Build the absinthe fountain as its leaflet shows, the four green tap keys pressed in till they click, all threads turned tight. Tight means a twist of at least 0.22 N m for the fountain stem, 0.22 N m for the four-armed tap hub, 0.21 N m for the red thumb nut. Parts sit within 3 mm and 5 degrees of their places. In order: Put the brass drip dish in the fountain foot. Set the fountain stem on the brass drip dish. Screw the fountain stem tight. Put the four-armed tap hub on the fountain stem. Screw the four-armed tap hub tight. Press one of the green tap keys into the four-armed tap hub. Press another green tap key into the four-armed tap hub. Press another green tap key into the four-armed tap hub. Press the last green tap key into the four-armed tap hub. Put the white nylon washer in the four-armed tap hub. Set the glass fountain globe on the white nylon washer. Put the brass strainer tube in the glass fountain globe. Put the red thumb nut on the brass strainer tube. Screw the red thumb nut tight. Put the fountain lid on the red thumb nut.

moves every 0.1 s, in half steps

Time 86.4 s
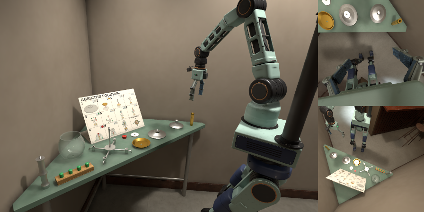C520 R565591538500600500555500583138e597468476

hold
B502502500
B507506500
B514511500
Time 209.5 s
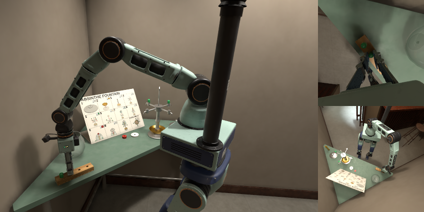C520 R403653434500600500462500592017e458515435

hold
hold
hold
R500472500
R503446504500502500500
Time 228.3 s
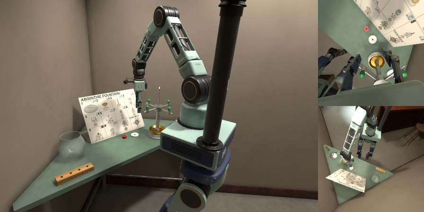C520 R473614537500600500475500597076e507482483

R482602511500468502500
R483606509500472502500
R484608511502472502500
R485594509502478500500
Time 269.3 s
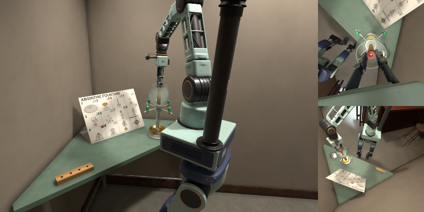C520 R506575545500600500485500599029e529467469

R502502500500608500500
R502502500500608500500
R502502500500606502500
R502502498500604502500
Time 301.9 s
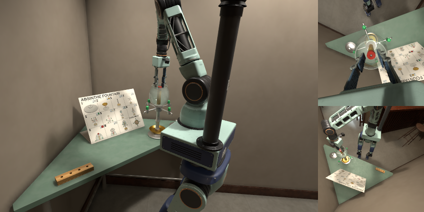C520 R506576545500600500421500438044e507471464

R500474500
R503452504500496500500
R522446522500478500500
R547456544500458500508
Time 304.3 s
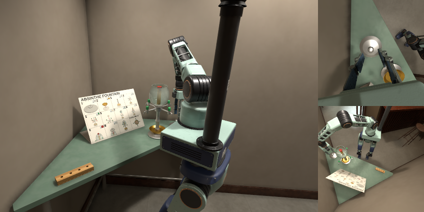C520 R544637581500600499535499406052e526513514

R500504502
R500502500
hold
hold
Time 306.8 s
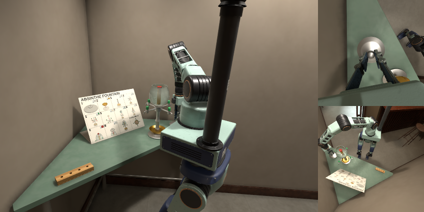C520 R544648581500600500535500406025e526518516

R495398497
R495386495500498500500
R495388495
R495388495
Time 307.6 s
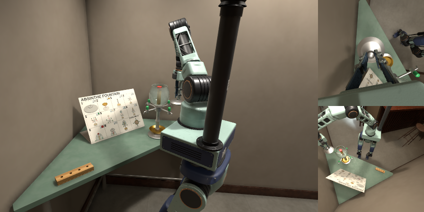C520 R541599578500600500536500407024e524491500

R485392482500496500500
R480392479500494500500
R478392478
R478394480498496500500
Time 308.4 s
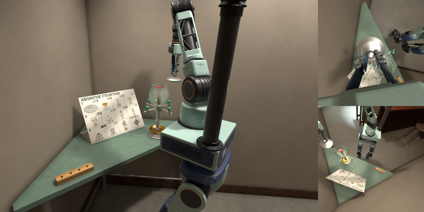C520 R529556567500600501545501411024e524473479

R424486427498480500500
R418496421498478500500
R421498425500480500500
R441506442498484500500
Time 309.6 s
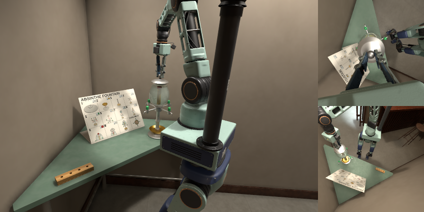C520 R506558545500600500562500422024e522465462

R498520498
R498522498
R498518500
R500516500
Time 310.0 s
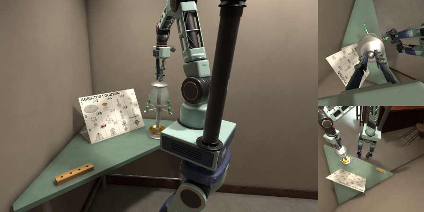C520 R506562545500600500562500422024e522466463

R500514500
R498508498
hold
R500502498
hold
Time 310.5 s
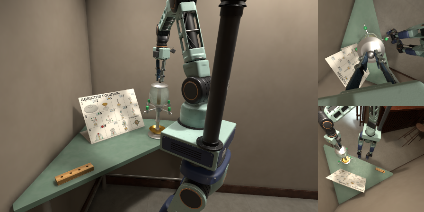C520 R506564545500600500562500422024e521466463

R500504498500500500523
hold
hold
hold
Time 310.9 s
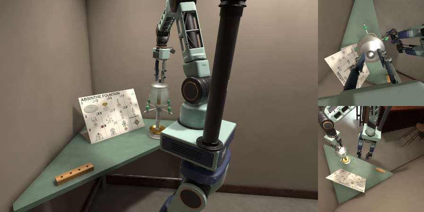C520 R506564545500600500562500422048e521466463

hold
hold
R500494500
R500470500
R501444496500500500511
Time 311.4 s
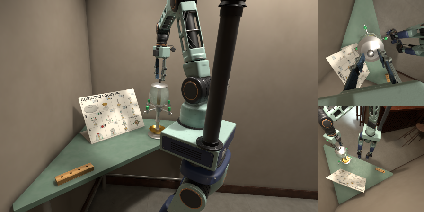C520 R506560545500600500562500422048e522465462

R508432476
R518434452500500500530
R525450426
R529472413498500500522
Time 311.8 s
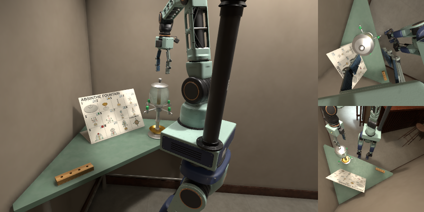C520 R509548535500600501562500422078e530461451

R526484422
R520490441
R512494465
R505498483
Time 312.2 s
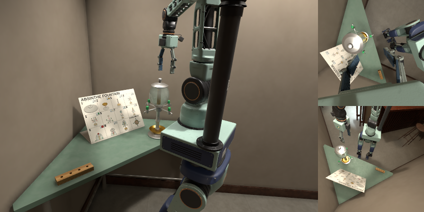C520 R513545521500600500562500422090e540458440

hold
R500500498
R500500500500500500500
hold
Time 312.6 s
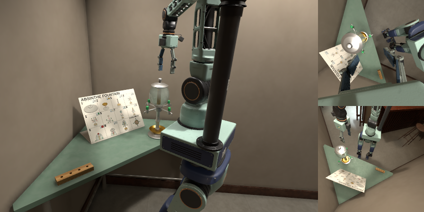C520 R513545521500600500562500422090e540458439

hold
hold
hold
hold
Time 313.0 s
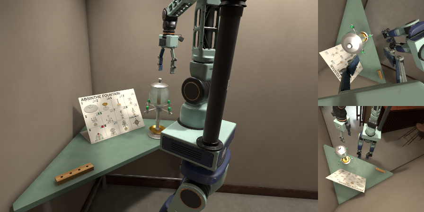C520 R513545521500600500562500422090e540458439

done
